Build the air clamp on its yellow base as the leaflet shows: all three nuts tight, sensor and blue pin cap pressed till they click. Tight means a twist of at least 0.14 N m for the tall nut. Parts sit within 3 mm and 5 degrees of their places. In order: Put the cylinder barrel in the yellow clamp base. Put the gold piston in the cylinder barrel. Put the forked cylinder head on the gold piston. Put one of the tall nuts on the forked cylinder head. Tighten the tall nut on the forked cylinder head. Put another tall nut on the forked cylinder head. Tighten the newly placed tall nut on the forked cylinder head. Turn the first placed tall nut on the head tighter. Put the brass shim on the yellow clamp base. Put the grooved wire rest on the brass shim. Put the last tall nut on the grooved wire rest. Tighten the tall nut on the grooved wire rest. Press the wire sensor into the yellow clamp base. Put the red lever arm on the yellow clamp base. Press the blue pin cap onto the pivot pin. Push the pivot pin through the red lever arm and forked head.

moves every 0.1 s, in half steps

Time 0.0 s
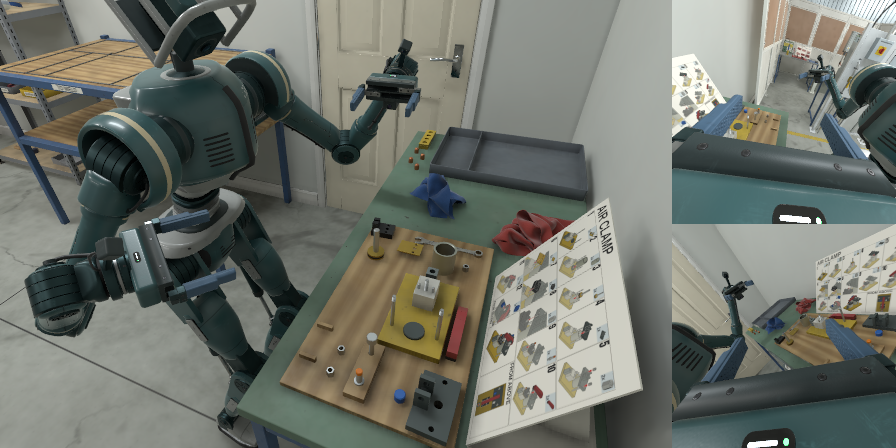C537 R452601369585507552548530417110e365649378 L519584458467512406406499533110e501640529

hold
B500499500
B501495500
B502490500
B504485501
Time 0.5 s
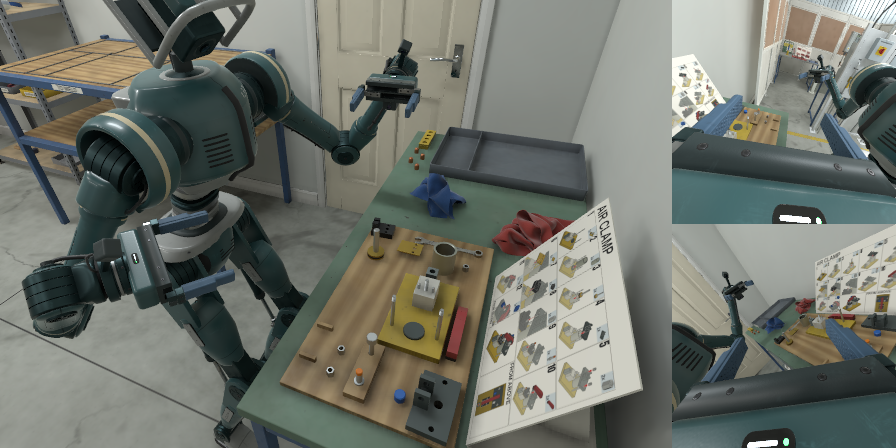C537 R451601368585507552548530417110e364649376 L519584456467512406406499533110e501640527

B505481501
B506477501
B507473501
B507469501
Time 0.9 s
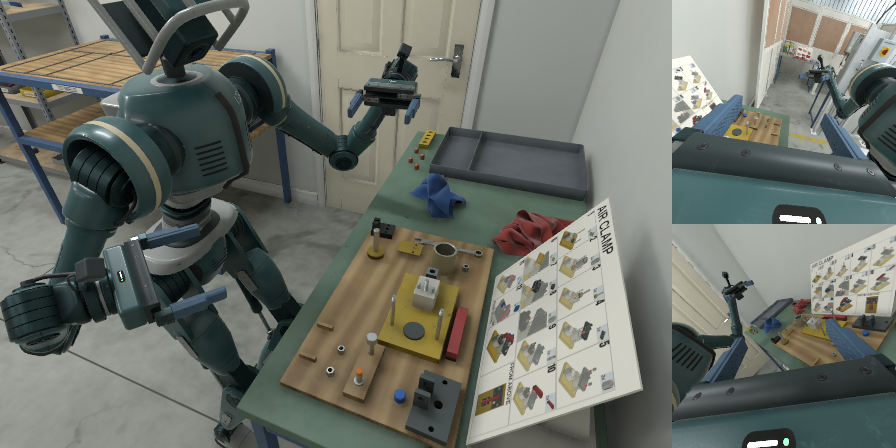C537 R450601358585507552548530417110e363649367 L518584447467512406406499533110e499640518

B508466502
B509464502
B509463502
B509462501
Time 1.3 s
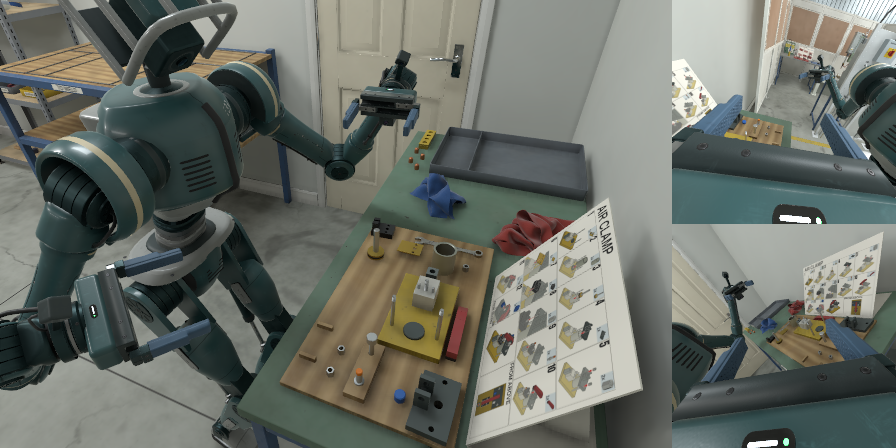C537 R448601343585507552548530418110e361649351 L515584432468512406405499532110e496640503

B509461501
B510461502
B509462502
B509465502
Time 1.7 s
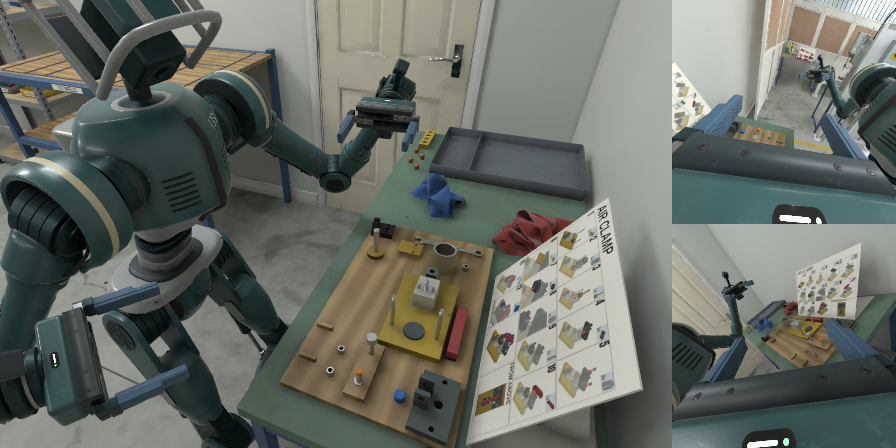C537 R446602327585507553549530418110e359649334 L512584416468512406405499532110e493640487

B508467501
B508469501
B507472501
B506476501
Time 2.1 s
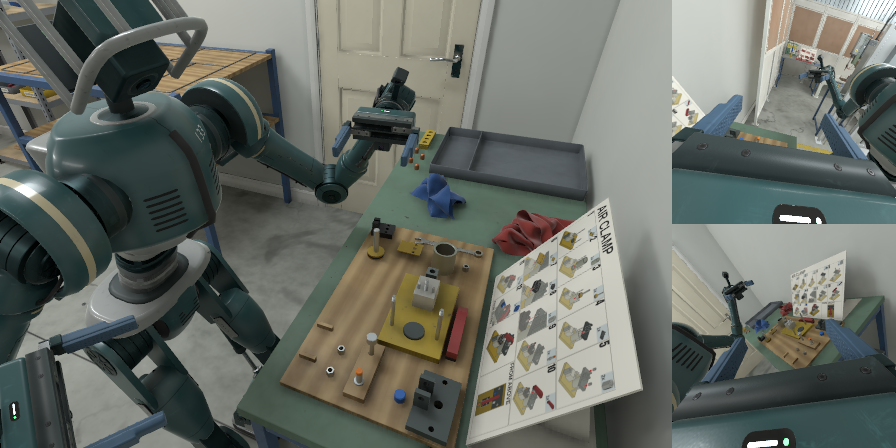C537 R444602313584507553549530418110e357649321 L510584403468512406405499532110e491640474

B504481501
B503485501
B502490500
B502495500
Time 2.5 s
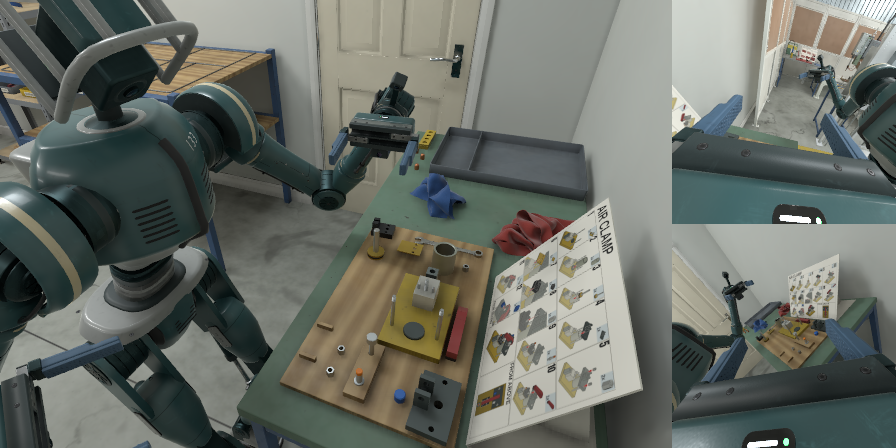C537 R443602307584507553549530418110e356649314 L509584396469512406405499532110e490640468

hold
hold
hold
hold
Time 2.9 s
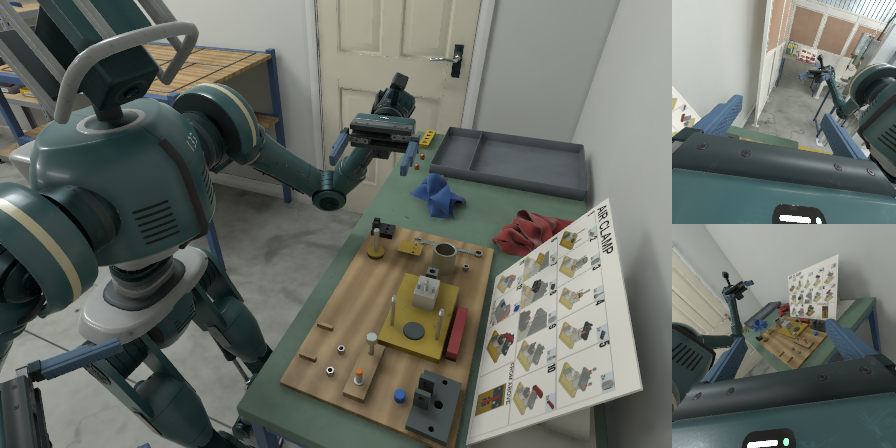C537 R443601306584507553549530418110e356649314 L509584396469512406405499532110e490640467

hold
hold
L522532515508488500462
L547564531515474502500
L557582540520468504500
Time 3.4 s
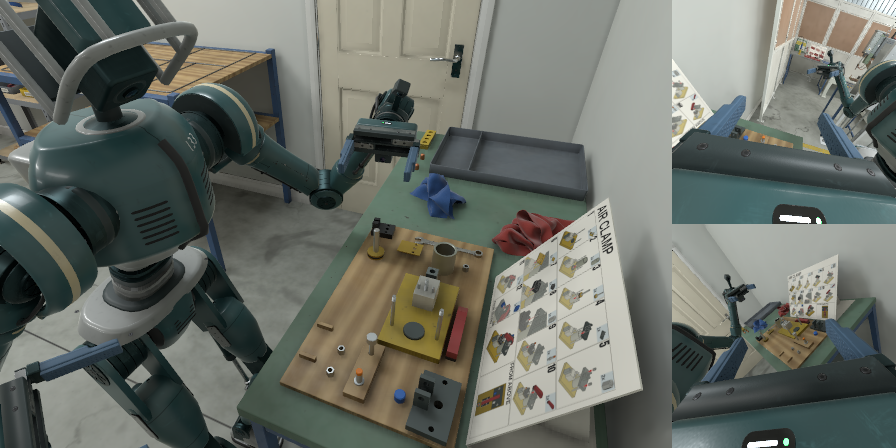C537 R443602306584507553549530418110e356649314 L514590399477517404403497523097e487641472

L557584540521468502500
L559584538522466504500e461514540
L559582541521466502500e463514534
L559584541521466502500
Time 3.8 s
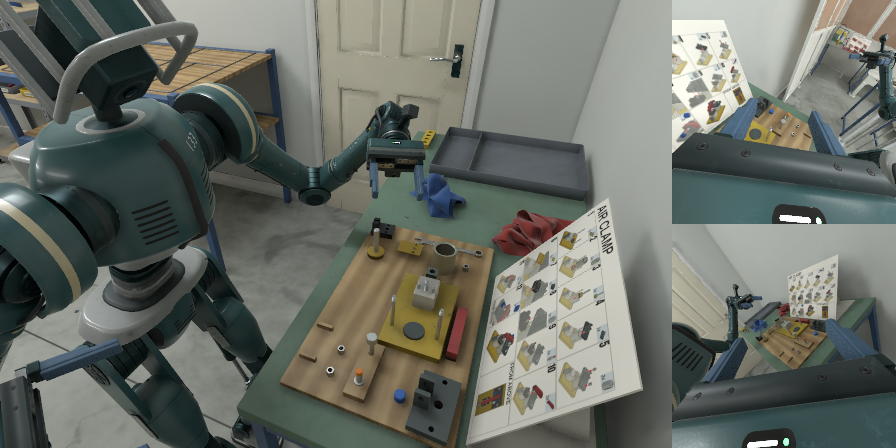C537 R443601306584507553549530418110e356649314 L526607408499531405400492498072e479644481

L559584541521466502500
L557584543522468504500
L557582545522468504500
L557582545521466502500e474506516
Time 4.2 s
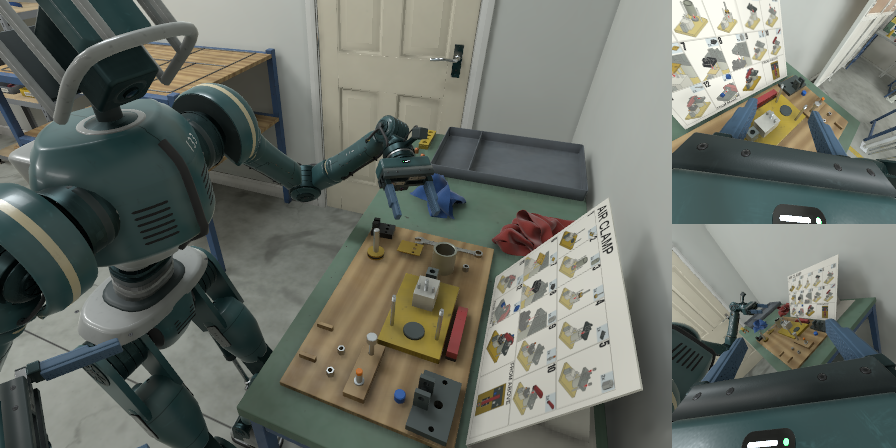C537 R443601306584507553549530418110e356649314 L538625417520545413404492474072e472645487

L556582544521466502500e475508509
L556582544521466502500
L557582545521468502500
L554580545520468504500
